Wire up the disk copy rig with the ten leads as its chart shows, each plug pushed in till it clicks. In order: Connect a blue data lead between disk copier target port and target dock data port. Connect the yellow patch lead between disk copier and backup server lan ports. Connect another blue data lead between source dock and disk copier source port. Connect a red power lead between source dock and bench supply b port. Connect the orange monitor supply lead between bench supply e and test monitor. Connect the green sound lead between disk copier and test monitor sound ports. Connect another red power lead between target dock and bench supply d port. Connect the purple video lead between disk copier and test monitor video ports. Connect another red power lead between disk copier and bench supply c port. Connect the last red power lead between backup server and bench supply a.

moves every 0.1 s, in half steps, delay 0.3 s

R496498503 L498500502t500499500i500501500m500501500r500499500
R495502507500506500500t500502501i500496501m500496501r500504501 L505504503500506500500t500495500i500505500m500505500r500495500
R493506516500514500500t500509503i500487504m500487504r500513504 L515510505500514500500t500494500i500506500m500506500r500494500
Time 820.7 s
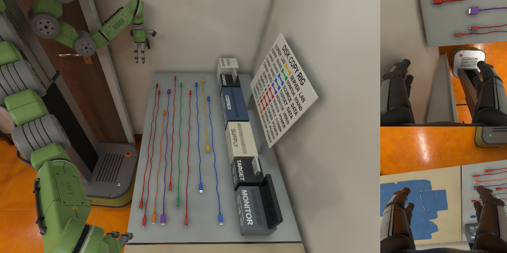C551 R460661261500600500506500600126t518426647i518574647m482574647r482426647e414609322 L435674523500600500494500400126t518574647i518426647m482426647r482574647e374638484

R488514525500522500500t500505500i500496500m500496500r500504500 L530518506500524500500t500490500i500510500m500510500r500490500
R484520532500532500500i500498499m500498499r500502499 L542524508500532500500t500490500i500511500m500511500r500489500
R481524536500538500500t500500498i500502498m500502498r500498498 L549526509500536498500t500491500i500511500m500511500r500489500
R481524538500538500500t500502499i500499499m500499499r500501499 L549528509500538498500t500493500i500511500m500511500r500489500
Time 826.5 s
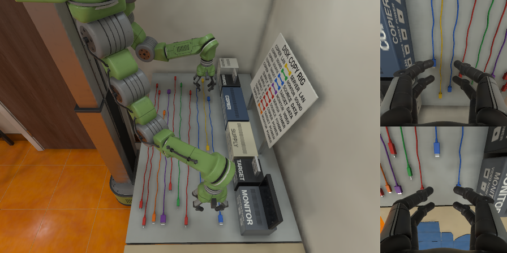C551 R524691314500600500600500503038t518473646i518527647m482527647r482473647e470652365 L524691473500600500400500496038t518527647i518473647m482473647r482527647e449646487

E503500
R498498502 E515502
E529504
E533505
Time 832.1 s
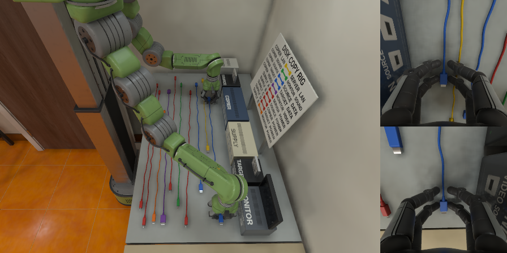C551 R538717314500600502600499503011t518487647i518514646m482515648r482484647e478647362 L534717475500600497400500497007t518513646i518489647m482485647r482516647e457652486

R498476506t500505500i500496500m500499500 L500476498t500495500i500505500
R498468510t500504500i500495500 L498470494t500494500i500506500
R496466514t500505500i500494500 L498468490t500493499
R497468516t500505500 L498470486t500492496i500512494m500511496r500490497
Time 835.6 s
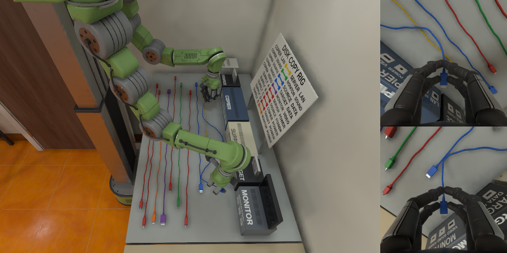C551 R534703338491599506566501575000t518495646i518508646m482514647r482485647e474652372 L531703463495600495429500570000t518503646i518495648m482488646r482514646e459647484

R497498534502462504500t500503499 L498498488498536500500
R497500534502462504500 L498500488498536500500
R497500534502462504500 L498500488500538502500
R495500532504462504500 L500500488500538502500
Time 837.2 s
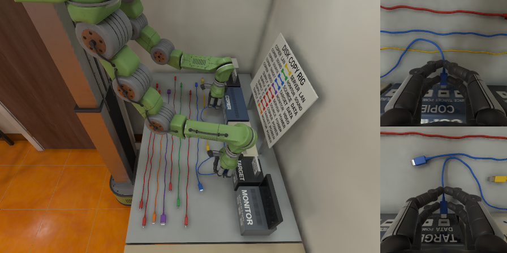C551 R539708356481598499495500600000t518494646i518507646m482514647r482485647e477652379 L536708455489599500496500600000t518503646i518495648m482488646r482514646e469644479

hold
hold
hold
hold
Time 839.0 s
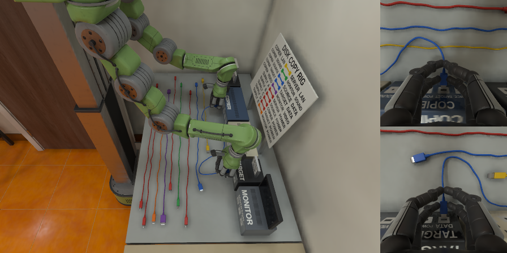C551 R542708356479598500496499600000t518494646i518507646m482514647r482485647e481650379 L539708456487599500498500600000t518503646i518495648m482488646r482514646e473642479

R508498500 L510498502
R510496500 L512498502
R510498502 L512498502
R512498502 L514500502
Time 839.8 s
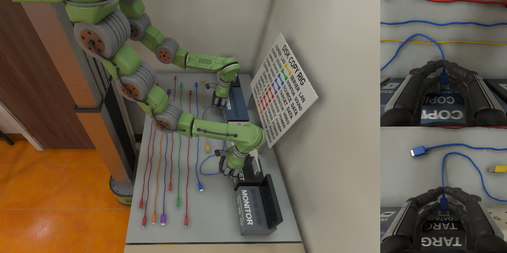C551 R545708356479598500496499600000t518494646i518507646m482514647r482485647e485648378 L542708456487599500498500600000t518503646i518495648m482488646r482514646e477641478

Lt500468476i500547458m500545466r500455467
Lt500466475i500549457m500546465r500454466
hold
hold
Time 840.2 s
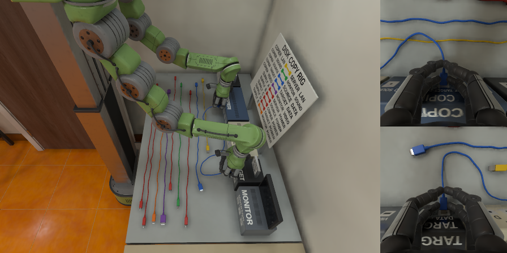C551 R545708356479598500496499600000t518494646i518507646m482514647r482485647e485648378 L543708456487599500498500600000t518503646i518495648m482488646r482514646e478641478

Li500549456
hold
hold
R506498502i500497499
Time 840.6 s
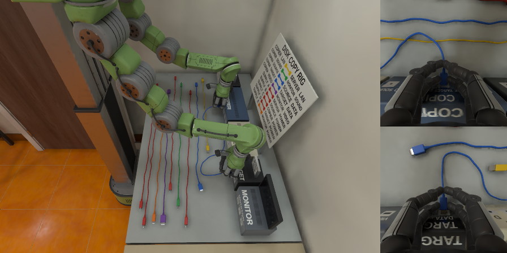C551 R545708356479598500496499600000t518494646i518507646m482514647r482485647e485648378 L543708456487599500498500600000t518503646i518495648m482488646r482514646e478641478

R498498502
R490498502
R482498501 L510498502
R478500501
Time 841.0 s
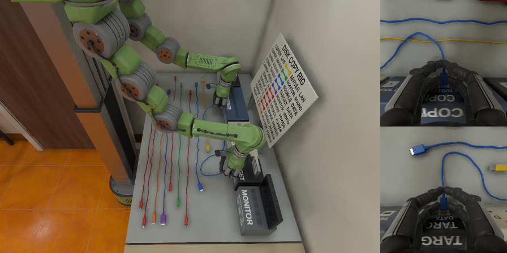C551 R545708356480598500496500600000t518494646i518507646m482514647r482485647e484648378 L543708456487599500498500600000t518503646i518495648m482488646r482514646e478641478

R486500502
hold
hold
hold
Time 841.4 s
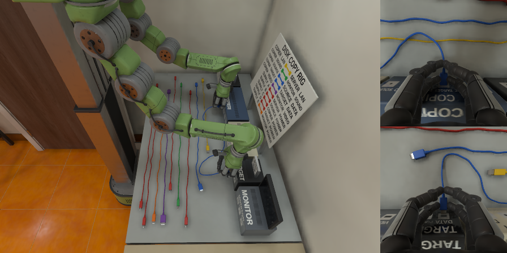C551 R542708356479598500496499600000t518494646i518507646m482514647r482485647e481650379 L543708456487599500498500600000t518503646i518495648m482488646r482514646e478641478

hold
hold
R500500500
hold
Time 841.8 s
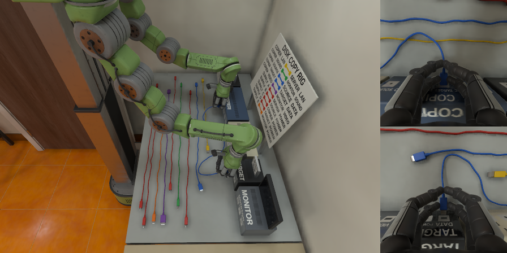C551 R542708356479598500496499600000t518494646i518507646m482514647r482485647e481650379 L543708456487599500498500600000t518503646i518495648m482488646r482514646e478641478

R502500502
R502500502t500503499
hold
hold
Ri500496498
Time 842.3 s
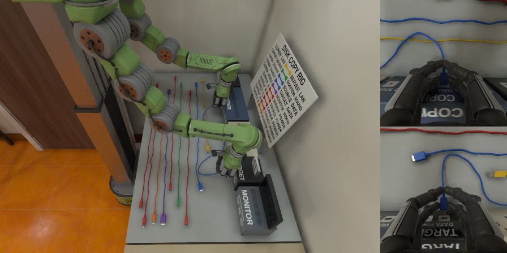C551 R542708356479598500496499600000t518494646i518507646m482514647r482485647e482650378 L543708456487599500498500600000t518503646i518495648m482488646r482514646e478641478

R504500502
R508500504
R510500504498500500500
R508500504
R510500502t500502499
R510500502500502500500
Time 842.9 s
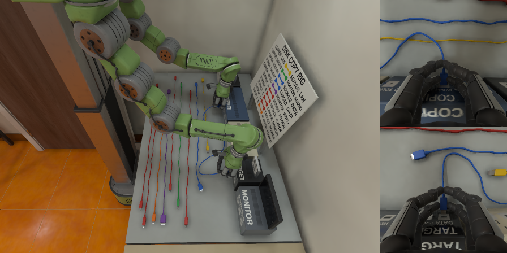C551 R543708356479598499496500600000t518495646i518507646m482514647r482485647e483649378 L543708456487599500498500600000t518503646i518495648m482488646r482514646e478641478

R510500502i500497499
R510500502
R512498502
R514498500
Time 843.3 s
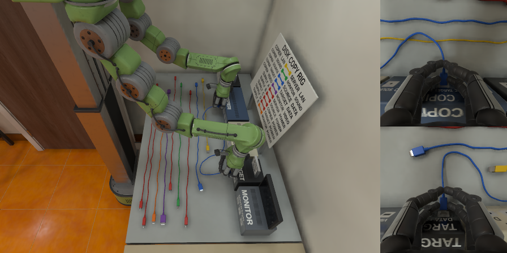C551 R545708357479598499497500600000t518494646i518507646m482514647r482485647e485648378 L543708456487599500498500600000t518503646i518495648m482488646r482514646e478641478

R518498501
R504502502 L504502502500500500500
R502498500
hold
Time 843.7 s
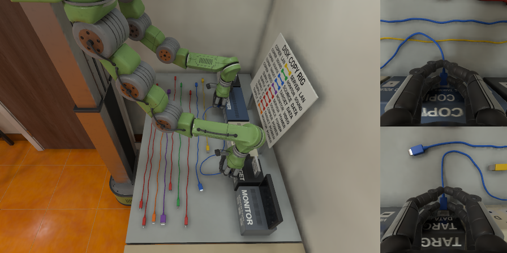C551 R545709357480598499497500600000t518494646i518507646m482514647r482485647e485648378 L543708456487599500498500600000t518503646i518495648m482488646r482514646e478641478

R504498502
L504500502
hold
hold
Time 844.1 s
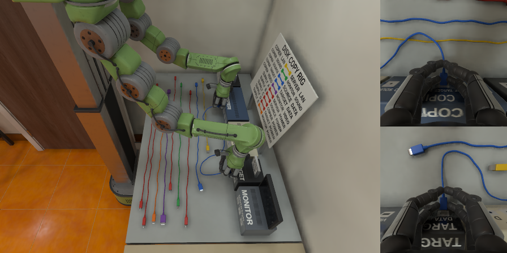C551 R545709357480598499497500600000t518494646i518507646m482514647r482485647e484648378 L543708456487599500498500600000t518503646i518495648m482488646r482513646e477641478

R506496502
hold
R502498502
hold
R502496502
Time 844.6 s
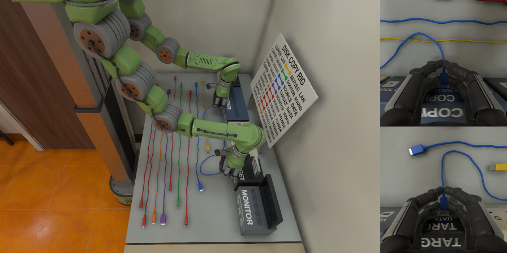C551 R545709357479598499497500600000t518494646i518507646m482514647r482485647e484648378 L543708456487599500498500600000t518503646i518495648m482488646r482514646e477641478

R498496502
R500498500
R500500500i500496499
R498502500t500503499
hold
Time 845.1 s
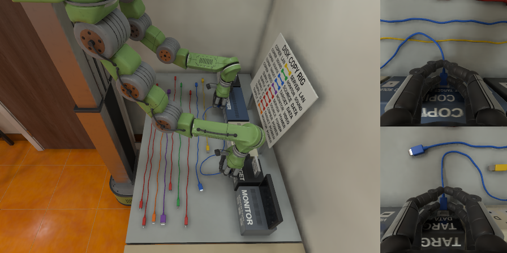C551 R545708357479598499497500600000t518494646i518507646m482514647r482485647e484648378 L543708456487599500498500600000t518503646i518495648m482488646r482514646e477641478

R500504502i500496498
R504502502
hold
hold
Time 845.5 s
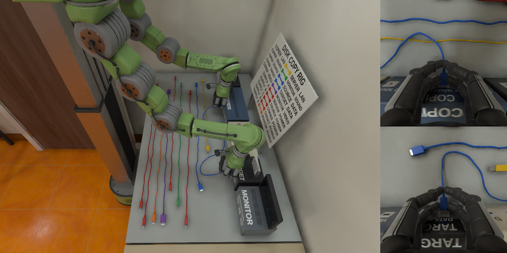C551 R545709357479598499497500600000t518495646i518507647m482514647r482485647e484648378 L543708456487599500498500600000t518503646i518495648m482488646r482514646e477641478

R504498504
R500498504t500502499
R500496506
hold
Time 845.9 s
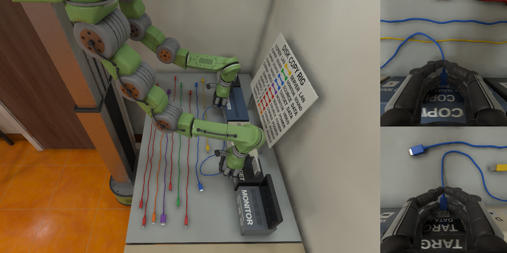C551 R545709357479598499497500600000t518495646i518507646m482514647r482485647e484648378 L543708456487599500498500600000t518503646i518495648m482488646r482514646e477641478

R498496506
hold
R502498502
R504498500
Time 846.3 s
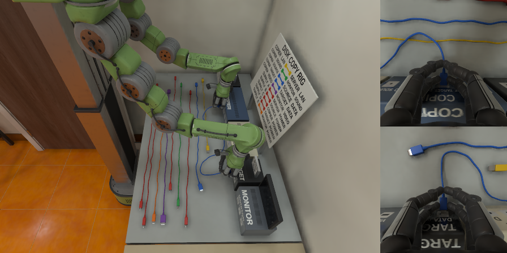C551 R545709357479598499497500600000t518494646i518507646m482514647r482485647e484649379 L543708456487599500498500600000t518503646i518495648m482488646r482514646e477641478

R504498502i500497499
R504498500
hold
R504500498
R502496498
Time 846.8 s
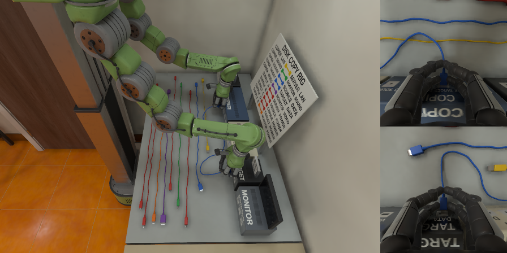C551 R545709357479598499497500600000t518494646i518507646m482514647r482485647e484648379 L543708456487599500498500600000t518503646i518495648m482488646r482514646e477641478

R500494498
R502498500
R504502502
R504500502
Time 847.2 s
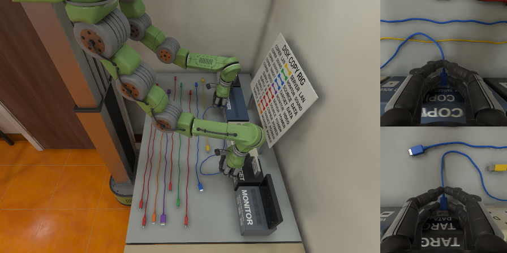C551 R545708357479598499497500600000t518494646i518507646m482514647r482485647e484648378 L543708456487599500498500600000t518503646i518495648m482488646r482514646e477641478

hold
hold
hold
R500498500
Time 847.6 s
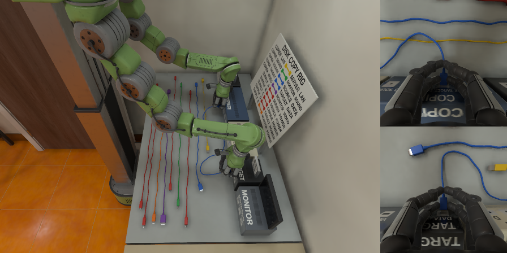C551 R545708357479598499497500600000t518494646i518507646m482514647r482485647e484648378 L543708456487599500498500600000t518503646i518495648m482488646r482514646e477641478

R502498500
hold
R504498500
hold
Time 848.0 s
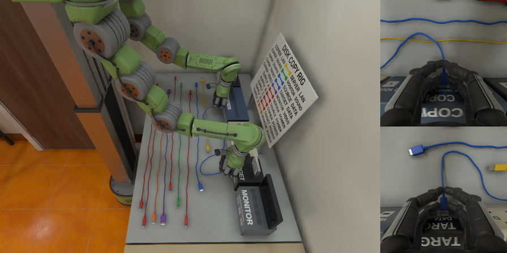C551 R545708357479598499497500600000t518494646i518507646m482514647r482485647e484648378 L543708456487599500498500600000t518503646i518495648m482488646r482514646e477641478

hold
R502498498
R502498494
hold
R500500496
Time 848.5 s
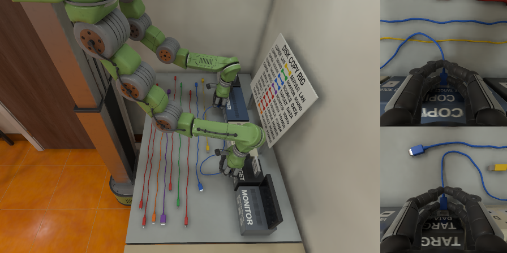C551 R545708357479598499497500600000t518494646i518507646m482514647r482485647e484648378 L543708456487599500498500600000t518503646i518495648m482488646r482514646e477641478

R498500500
R500500502
R504500502
Rt500503499
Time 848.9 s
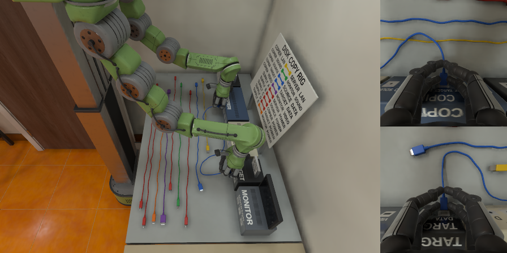C551 R545708356479598499497500600000t518494646i518507646m482515647r482485647e484648378 L543708456487599500498500600000t518503646i518495648m482488646r482514646e477641478

R504498502
R504500500
R502504500i500496498
hold
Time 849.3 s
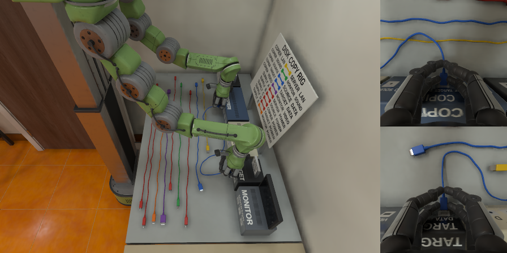C551 R545708356479598499497500600000t518495646i518508646m482515647r482485647e484648378 L543708456487599500498500600000t518503646i518495648m482488646r482514646e477641478

R500504502
R498504504
hold
hold
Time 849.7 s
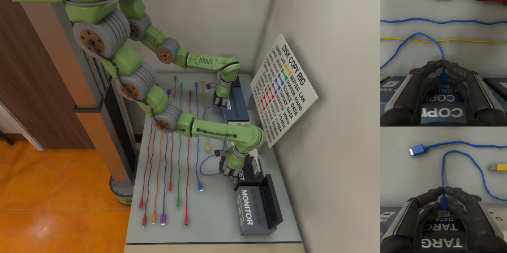C551 R545709356480598499497500600000t518495646i518508646m482514647r482485647e484648378 L543708456487599500498500600000t518503646i518495648m482488646r482514646e477641478

R498498506t500502499
hold
R502500504
R504500502
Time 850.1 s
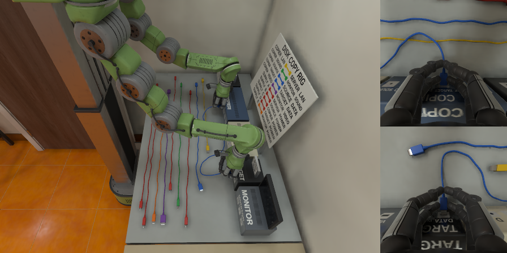C551 R545709357479598499497500600000t518495646i518508646m482514647r482485647e484649378 L543708456487599500498500600000t518503646i518495648m482488646r482514646e477641478

R504498502
hold
hold
R500498502
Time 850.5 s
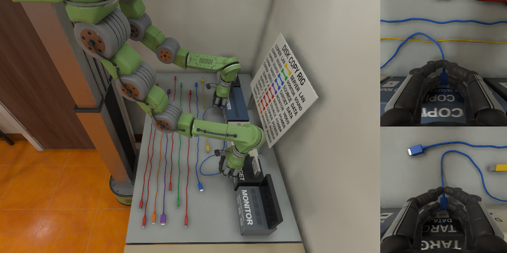C551 R545709357479598499497500600000t518495646i518507646m482514647r482485647e484649378 L543708456487599500498500600000t518503646i518495648m482488646r482514646e477641478

R500496502
R500496504
R498494504
R500494504
R502498502
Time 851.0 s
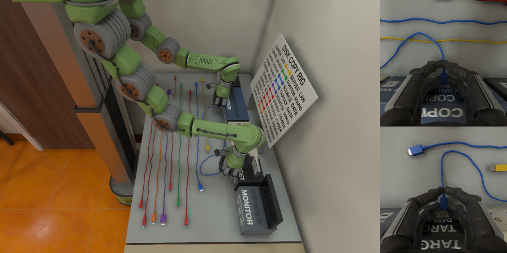C551 R545709357479598499497500600000t518495646i518507646m482514647r482485647e484649379 L543708456487599500498500600000t518503646i518495648m482488646r482514646e477641478

R504500502i500497499
R504500502
hold
R504500500
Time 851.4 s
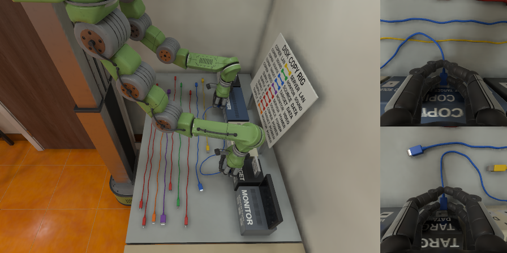C551 R545709358479598499497500600000t518495646i518507646m482514647r482485647e484648379 L543708456487599500498500600000t518503646i518495648m482488646r482514646e477641478

R502500500
R500498502
hold
R502498502
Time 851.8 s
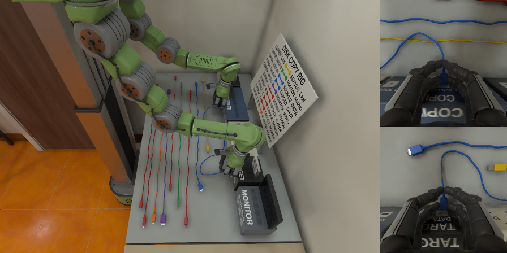C551 R545709357479598499497500600000t518495646i518508646m482514647r482485647e484648379 L543708456487599500498500600000t518503646i518495648m482488646r482514646e477641478

R504498502
hold
R504498502
R502494500
hold
R502498502
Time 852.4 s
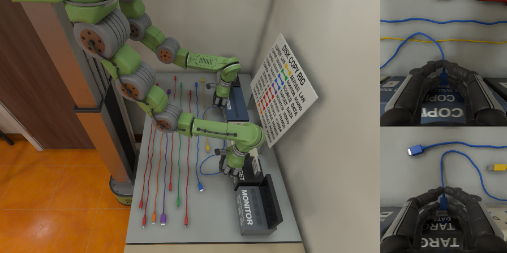C551 R545709358479598499497500600000t518495646i518508646m482514647r482485647e484648379 L543708456487599500498500600000t518503646i518495648m482488646r482514646e477641478

R504500502
hold
R506500502
hold
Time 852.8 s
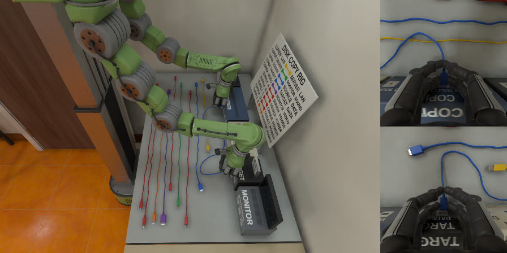C551 R545708358479598499497500600000t518495646i518508646m482514647r482485647e484648379 L543708456487599500498500600000t518503646i518495648m482488646r482514646e477641478

R502496498
R500496500
R502498502
R504500502
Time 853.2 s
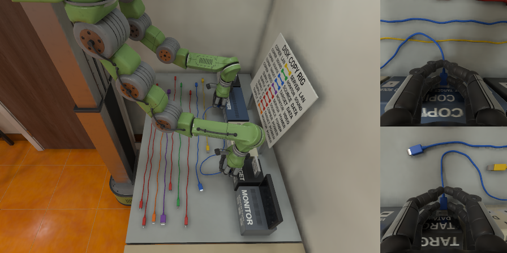C551 R545708358480598499497500600000t518495646i518508646m482514647r482485647e484648379 L543708456487599500498500600000t518503646i518495648m482488646r482514646e477641478

hold
R506498502
R504498500
R502496498i500496499
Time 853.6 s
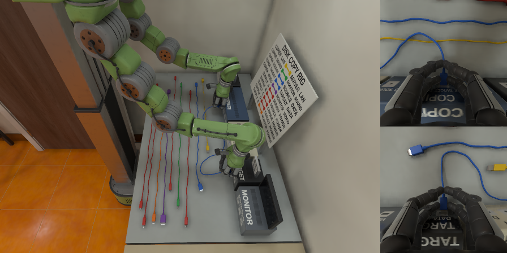C551 R545708357479598499497500600000t518495646i518508646m482514647r482485647e484648379 L543708456487599500498500600000t518503646i518495648m482488646r482514646e477641478

R502498498
hold
R504498500i500496498
hold
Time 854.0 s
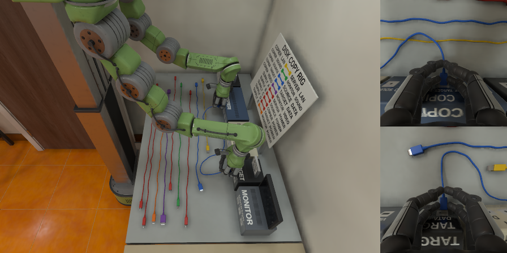C551 R545708357479598499497500600000t518495646i518508647m482514647r482485647e484648378 L543708456487599500498500600000t518503646i518495648m482488646r482514646e477641478

R506498500
hold
R502498496
hold
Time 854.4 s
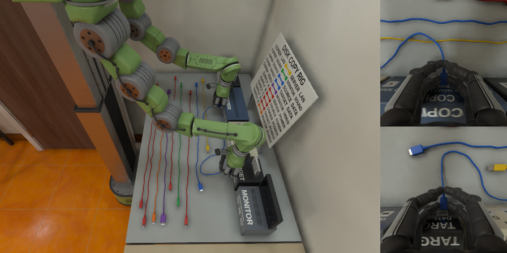C551 R545708357479598499497500600000t518494646i518507646m482514647r482485647e484648378 L543708456487599500498500600000t518503646i518495648m482488646r482514646e477641478

R504498500
hold
hold
hold
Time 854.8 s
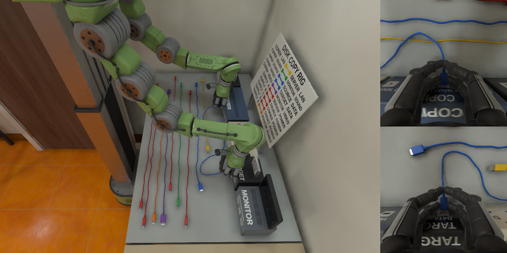C551 R545708357479598499497500600000t518494646i518507646m482514647r482485647e484648378 L543708456487599500498500600000t518503646i518495648m482488646r482514646e477641478

R502498498
R500498496
R502498494
R500500494
R498502494
